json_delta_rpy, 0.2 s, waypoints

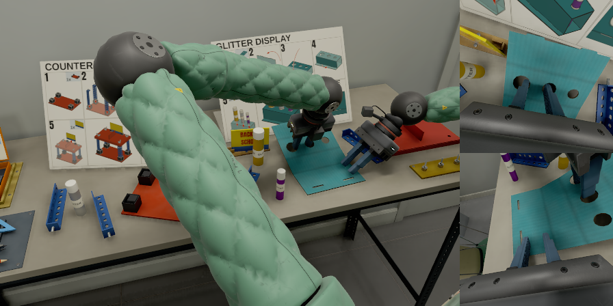R 587 -212 18, 12 70 -71, 98 -18 0, 27. L 710 -144 41, 37 -6 -93, -18 -98 0, 30. Camera 11 438 679, 72 -36 -60, -47 -88 -3

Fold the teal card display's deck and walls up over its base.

{"right": {"position": {"x": 0.5, "y": 0.1, "z": -4.5}, "rotation": {"roll": 0.0, "pitch": 0.0, "yaw": -0.5}}, "left": {"position": {"x": -7.9, "y": 1.1, "z": 14.7}, "rotation": {"roll": -1.7, "pitch": -9.7, "yaw": 0.1}, "grip": 0.26}}
